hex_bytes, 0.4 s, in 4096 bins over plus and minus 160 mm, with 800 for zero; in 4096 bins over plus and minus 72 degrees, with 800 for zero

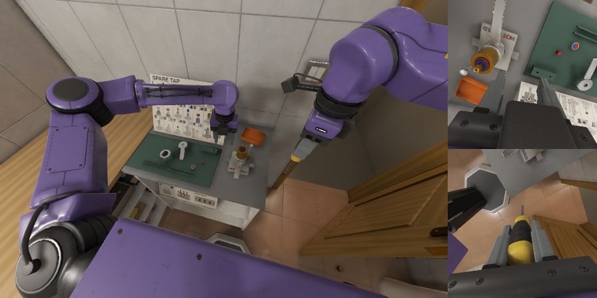R 194 297 215, 0 100 0, 55 0 83, 30. L 1 472 383, -1 100 -1, -99 -1 11, 52. Base. Head 14 54. Camera 655, 0 81 58, 100 0 0

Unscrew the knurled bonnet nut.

800800800800800800C8973F5498977FD7FBBAD71E800800800800800
